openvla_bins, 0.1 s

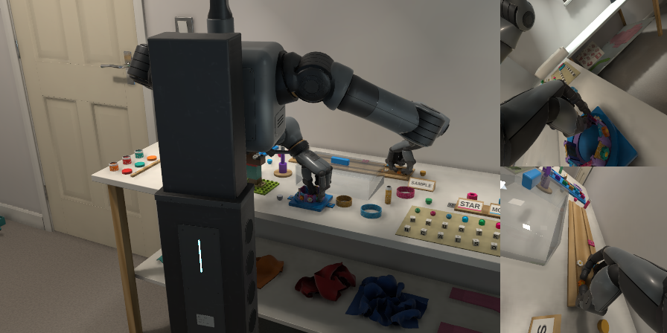R 497 19 1787, 3 92 39, -56 -31 77, 2, tips 17 31 108, 25 56 110, 6 44 75, -13 40 66. L 203 86 1594, 15 94 30, -76 -8 64, 0, tips 17 -37 123, 24 -56 125, 6 -45 63, -14 -43 56. Base. Camera 725, -3 -93 -38

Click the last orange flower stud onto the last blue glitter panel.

128 127 128 128 128 128 0 128 130 127 128 127 127 128 128 126 128 128 127 126 128 128 128 141 134 0 128 128 128 128 128 128 128 128 128 128 128 128 128 128 128
